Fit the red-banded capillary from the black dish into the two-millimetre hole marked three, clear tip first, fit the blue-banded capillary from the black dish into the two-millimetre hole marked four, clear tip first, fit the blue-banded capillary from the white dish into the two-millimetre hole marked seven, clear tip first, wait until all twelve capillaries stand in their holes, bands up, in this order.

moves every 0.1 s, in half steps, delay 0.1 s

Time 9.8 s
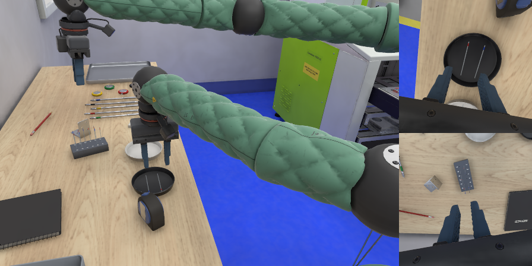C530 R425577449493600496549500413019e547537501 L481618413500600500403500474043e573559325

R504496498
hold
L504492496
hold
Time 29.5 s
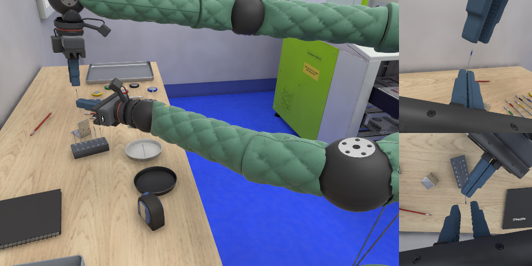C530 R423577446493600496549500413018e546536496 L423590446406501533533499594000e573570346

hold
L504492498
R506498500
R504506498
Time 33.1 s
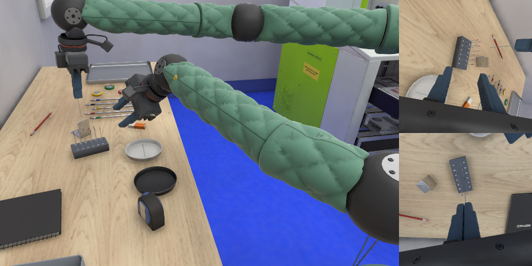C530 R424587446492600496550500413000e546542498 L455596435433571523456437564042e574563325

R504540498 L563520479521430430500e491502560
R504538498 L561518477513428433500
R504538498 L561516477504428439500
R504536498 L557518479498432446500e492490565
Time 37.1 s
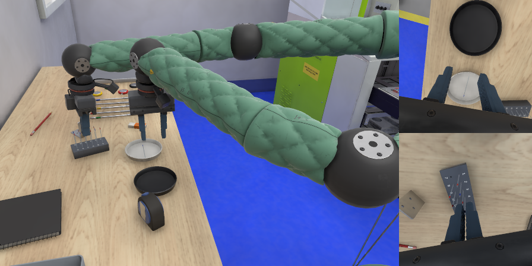C530 R424616446492600496549500413005e547556498 L478606427500600500403500475042e572563341

R501460499
R504430498
R507412501500500500513 L501496501
R509394514e493458478 L494496519
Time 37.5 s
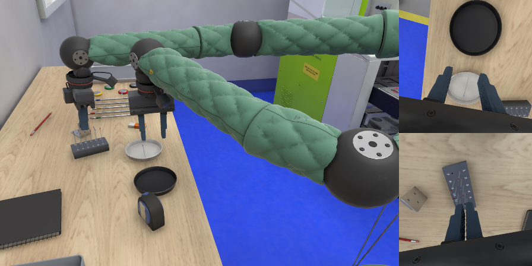C530 R424609446492600496549500413005e547553498 L477606427500600500403500475042e572563341

R515392530e497456494 L482496540
R522394556e504460517 L470504562
R529404570e507466531 L463514570
R530422577e509476535 L467536565
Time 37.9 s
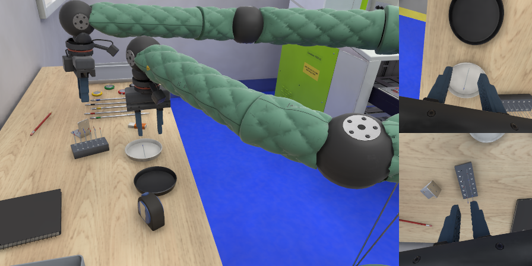C530 R426588452492600496549500413018e548544506 L473607434500600501403500475042e571560353

R530448571e511490532 L478556548
R524470557e509498522 L488558522
R519486542e503506511 L499550501
R512496516e497508489 L503528494
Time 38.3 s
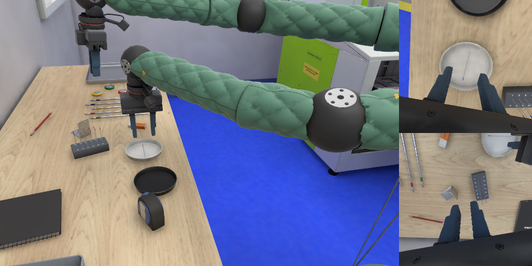C530 R431577466492600496549500413018e553539519 L468616445501600500403501475042e573561372

R507496507 L507506498
hold
hold
Re487506467 Le507496552
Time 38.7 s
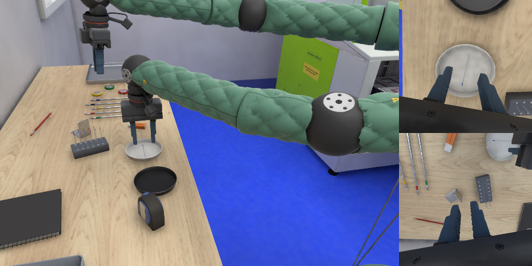C530 R433577470492600496549500413018e554539522 L467622445500600500403500475042e573562373

R503494494e487508467 L504494496e508496551
Re487510467 Le506498549
Re487514469 Le505502548
R504494498e487520467 L507494498e505506548
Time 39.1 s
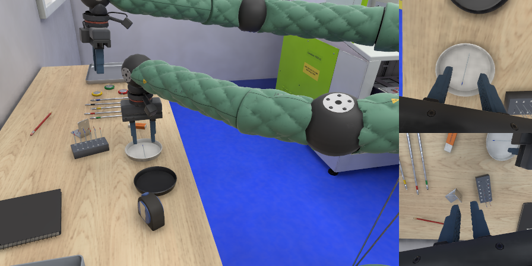C530 R433576470492600496549500413018e554539522 L467621445500600500403500475042e573563373

Re487522467 Le505508548
Re487522467 Le503510547
Re487526464 Le503514544
Re486528462 Le502514545
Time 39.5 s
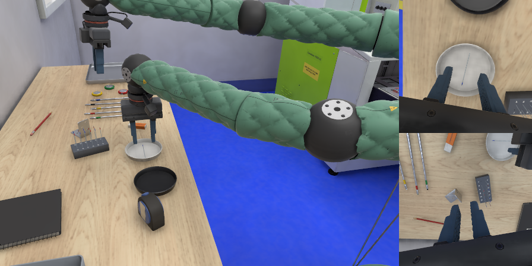C530 R433576470492600496549500413018e554542521 L467621445500600500403500475042e573566372

Re487528461 L506494497e503514547
Re487526464 Le503514547
R504496498e487524464 Le505514545
Re487524464 Le505512545
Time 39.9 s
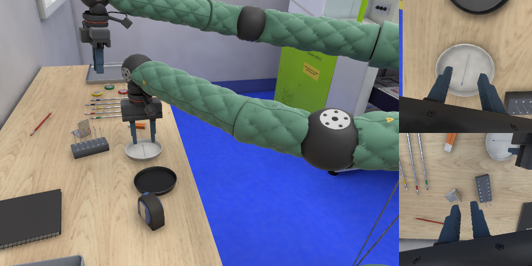C530 R433576470492600496549500413018e553547519 L467621445500600500403500475042e572570371

Re488524462 Le506512546
R503496497e488520462 L504498498e506510546
Re487518464 Le506508546
Re489516465 Le506504546
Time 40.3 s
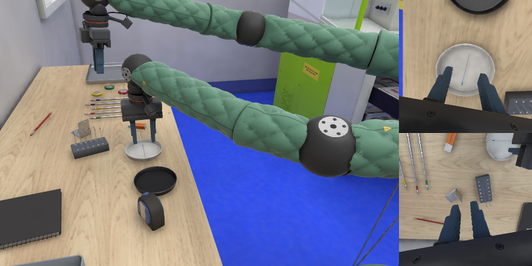C530 R433577470492600496549500413018e553550518 L467621445500600500403500475042e572574371

hold
hold
hold
hold
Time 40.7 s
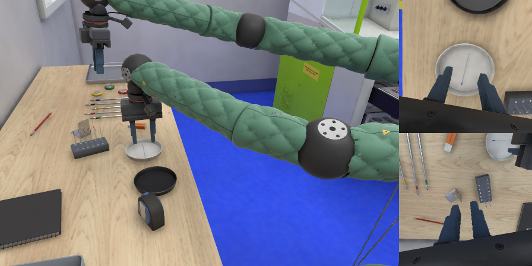C530 R433576470492600496549500413018e553552517 L467621445500600500403500475042e572575371

L504508498500498500472
L503520503
L502530504
L502534504
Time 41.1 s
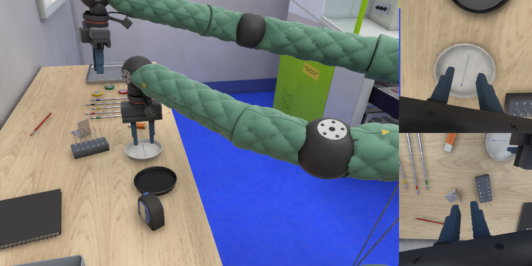C530 R433576470492600496549500413018e553552517 L467623446500600500403500474026e572576373

L503534500
L506528497
L507520495
L506508497
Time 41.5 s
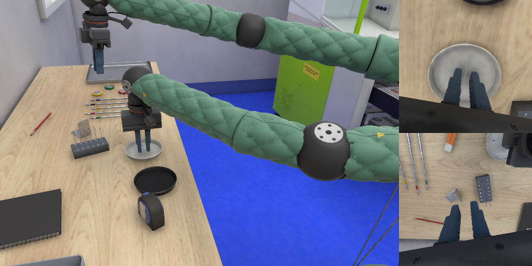C530 R433577470492600496549500413018e553552517 L466630447500600500403500474014e573579375

hold
hold
hold
hold
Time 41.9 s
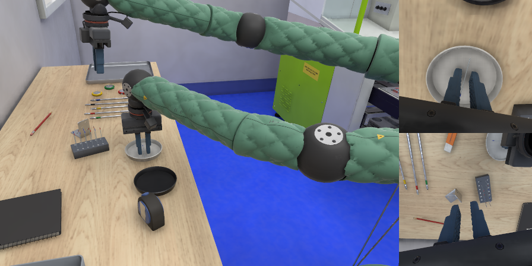C530 R433576470492600496549500413018e553552517 L466632446500600500403500474014e573580375

L507500498500498500497
L507500498500498500496
L507500498500500500500
L506500497500500500497
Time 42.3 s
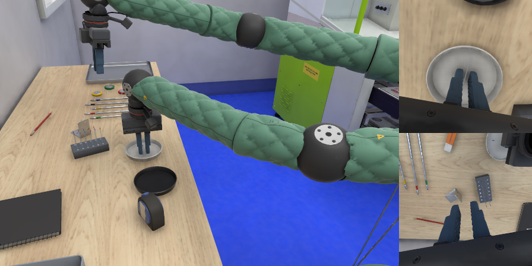C530 R433577470492600496549500413018e553552517 L466632446500600500404500474010e573580375

hold
L507500498500500500497
hold
hold
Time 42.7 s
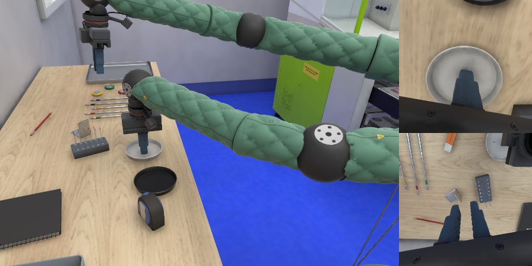C530 R433576470492600496549500413018e553552517 L466632446500600500404500474000e573580375

hold
hold
L506500497500500500514
hold
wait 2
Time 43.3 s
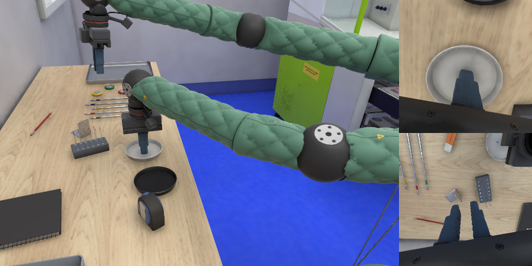C530 R433576470492600496549500413018e553552517 L466632446500600500403500474006e573580375

hold
hold
L507500498500500500497
hold
hold
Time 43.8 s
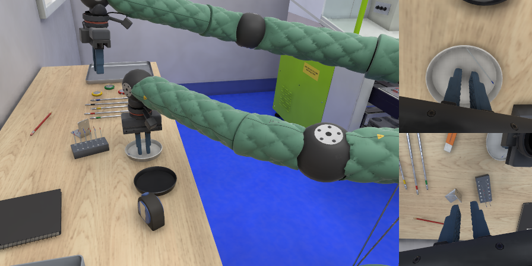C530 R433577470492600496549500413018e553552517 L466632446500600500404500474014e573580375

hold
L507500498500500500497
hold
L506500500500500500497
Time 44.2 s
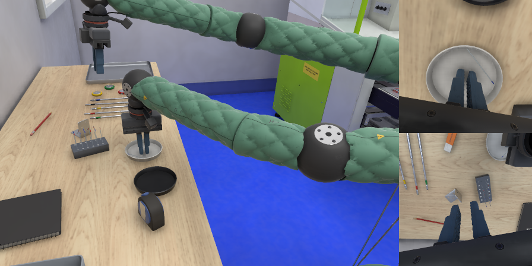C530 R433577470492600496549500413018e553552517 L466632446500600500403500474006e573580375

hold
hold
hold
hold
L507500498
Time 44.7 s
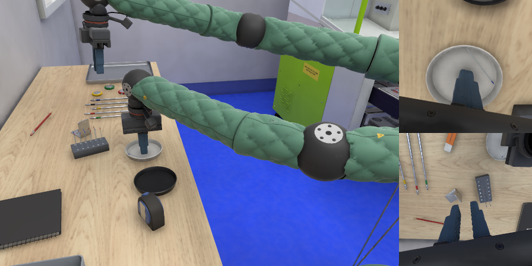C530 R433576470492600496549500413018e553552517 L466632446500600500404500474000e573579376

hold
hold
L507500498500500500514
hold
hold
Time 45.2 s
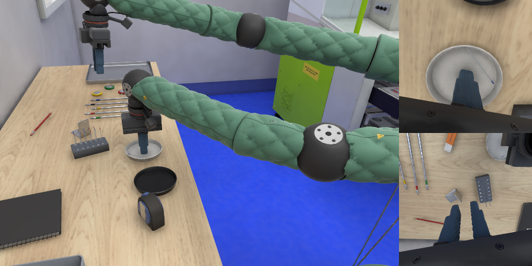C530 R433577470492600496549500413018e553552517 L466632446500600500404500474000e573580375

hold
hold
L504500498501500501497
hold
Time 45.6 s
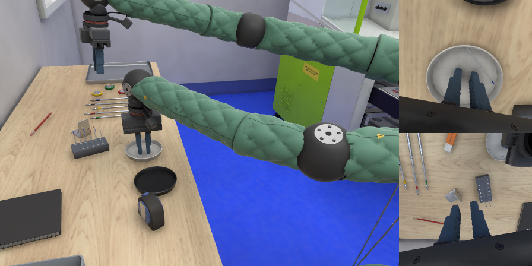C530 R433576470492600496549500413018e553552517 L466632446500600500404500474014e573580375

L506500497500500500500
hold
L507500498500500500497
hold
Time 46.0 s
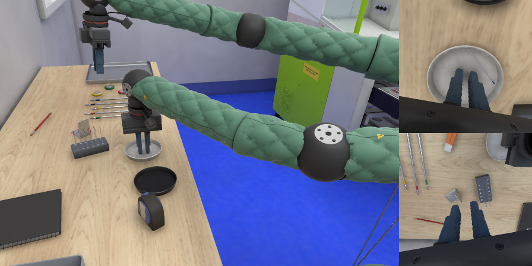C530 R433576470492600496549500413018e553552517 L466632446500600500403500474011e573580375

L506500497500500500497
hold
hold
hold
hold
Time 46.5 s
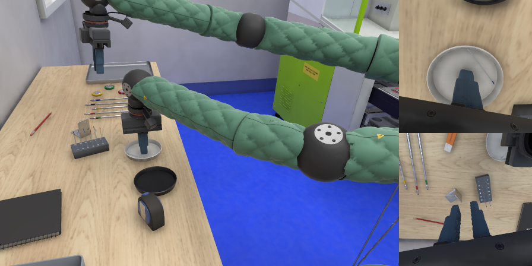C530 R433576470492600496549500413018e553552517 L466632446500600500403500474000e573580375

L507488498500498500500
L506476497500492500514
L502468491500470500500
L502470486500446500500
L501480482500426500500
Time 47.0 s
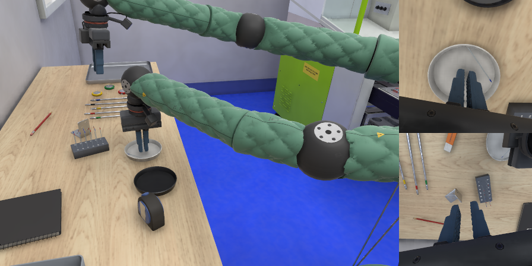C530 R432577470492600496549500413018e553552517 L466629446500600500406500465014e573578375

L498490479501416501500e504488537
L498496479501418501500e504490537
L499496480500428500500e507490539
L502506489500452500500
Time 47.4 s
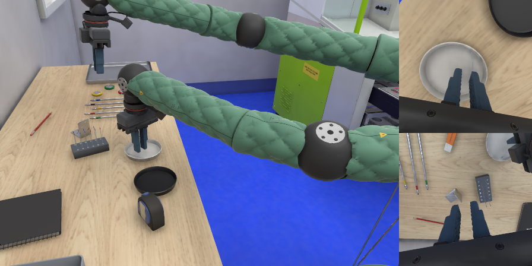C530 R433576470492600496549500413018e553551517 L464627442500600500439500421014e572577373

L504512493500478500500
L506516497
R504496498 L507518495
L507514498
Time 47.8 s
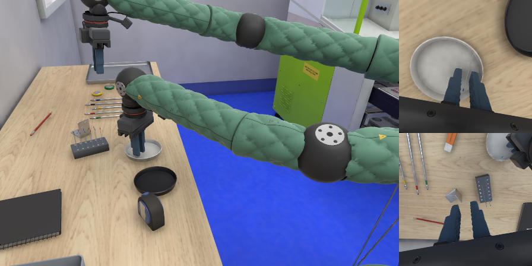C530 R433576470492600496549500413018e553552517 L464630441500600500459500409014e572578373

L506506497
L507500498
hold
hold
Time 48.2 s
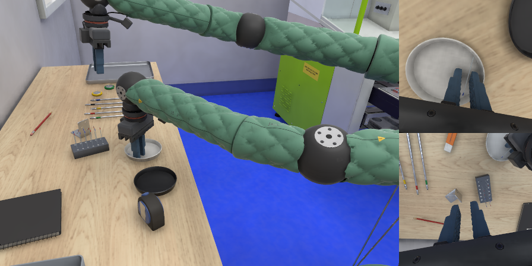C530 R433576470492600496549500413018e553552517 L464632441500600500458500409014e572580373

L506498497500500500497
L506498497500500500496
hold
L508498497500500500497
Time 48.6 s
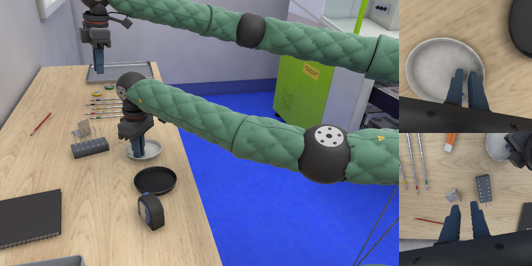C530 R433577470492600496549500413018e553552517 L464632441500600500458500409010e573580374

hold
L506498497501500501497
hold
hold
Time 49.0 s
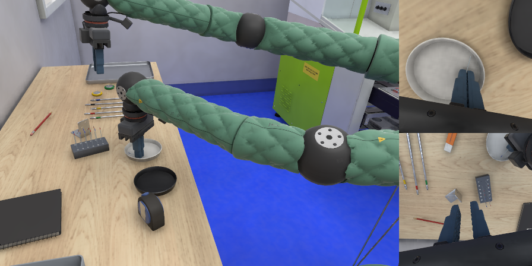C530 R433577470492600496549500413018e553552517 L464632441500600500458500409000e572580373

L507498498
hold
L507498498500500500500
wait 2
L507484498
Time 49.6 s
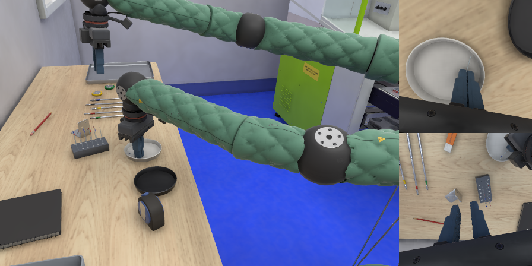C530 R433577470492600496549500413018e553552517 L464632441500600500459500409000e572580373

L507470498
L507452498
L507446498502500504500
L503454500503498508500
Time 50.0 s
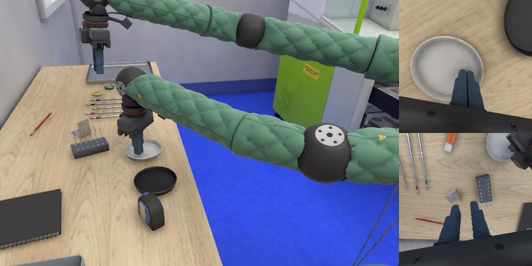C530 R433577470492600496549500413018e553552517 L463627441500600500459500409000e572578373

L497468500503498511500
R503496497 L493472505506500517500
L490472505508500521500
L485470505510498528500
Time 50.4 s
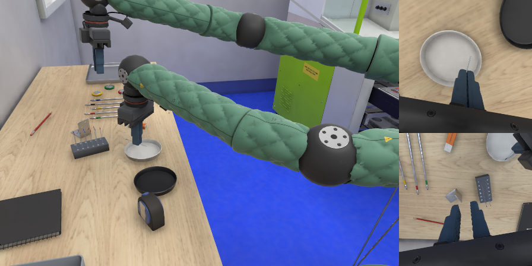C530 R433576470492600496549500413018e553552517 L462620442492600502459499409000e571577367

L482468508511498532500e497504473
L481466509514498535500
L481464509516498536500
L481464509513498536500
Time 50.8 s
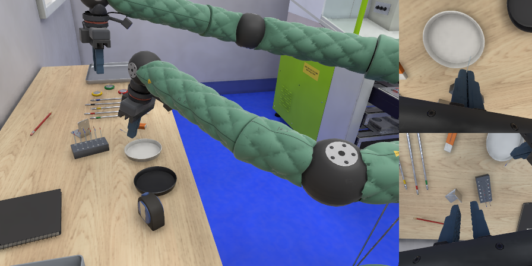C530 R433576470492600496549500413018e553552517 L458614444470595510461497408000e570578355

L481464509513498536500
L481464509514498538500
L479464508516500539500
L481462509514500538500
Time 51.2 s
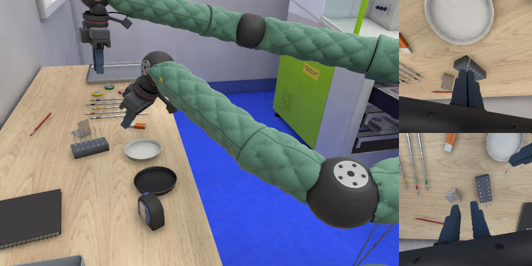C530 R433576470492600496549500413018e553552517 L453607446447583518463496407000e571581346

L482460508516498536500
L482462508516498536500
L482462508514498538500e503522497
L482464508514500538500
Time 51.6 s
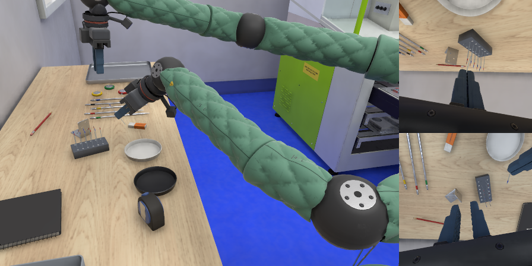C530 R433576470492600496549500413018e553552517 L449600448427564525465497406000e572585339

L482466508514500538500
L483474509516500536500
L483478509516500536500
L479482508514498538500
